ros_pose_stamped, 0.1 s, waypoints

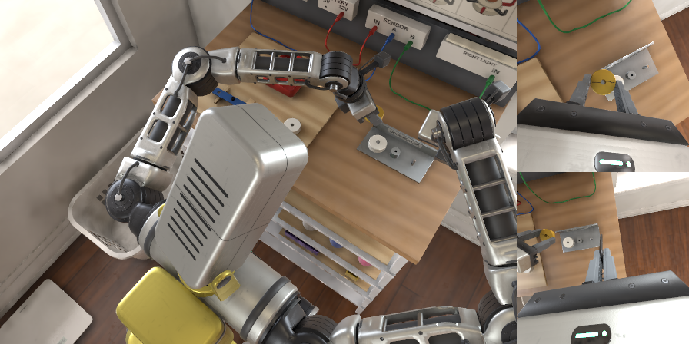R 485 -219 227, 46 0 -89, 9 -100 4, 4. L 564 -29 96, 41 -32 -85, -60 -80 0, 43. Base. Camera -25 -228 901, 33 34 -88, 63 -78 -7
right_pose: {position: {x: 0.4847, y: -0.2192, z: 0.2268}, orientation: {x: 0.971, y: 0.048, z: 0.236, w: 0.010}}
right_gripper: {position: 0.0042}
left_pose: {position: {x: 0.5635, y: -0.0288, z: 0.0958}, orientation: {x: 0.913, y: -0.306, z: 0.256, w: 0.088}}
left_gripper: {position: 0.0428}
base: {forward: 0.0000, left: 0.0000, turn_left: 0.000}

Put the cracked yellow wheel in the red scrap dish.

right_pose: {position: {x: 0.4846, y: -0.2192, z: 0.2270}, orientation: {x: 0.971, y: 0.047, z: 0.234, w: 0.009}}
right_gripper: {position: 0.0000}
left_pose: {position: {x: 0.5723, y: 0.0484, z: 0.0980}, orientation: {x: 0.939, y: -0.218, z: 0.258, w: 0.057}}
left_gripper: {position: 0.0328}
base: {forward: 0.0003, left: -0.0001, turn_left: -0.001}
